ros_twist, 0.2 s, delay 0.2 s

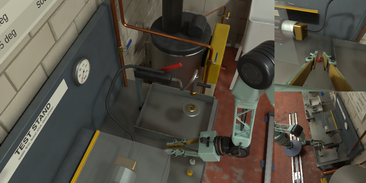R 796 -290 74, 88 9 -48, 10 -99 0, 23. Camera 662 314 1337, 26 -56 -79, -94 -34 -7

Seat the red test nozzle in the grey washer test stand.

twist: {linear: {x: 0.043, y: 0.007, z: -0.042}, angular: {x: 0.02, y: 0.00, z: -0.13}}
gripper: {position: 0.023}
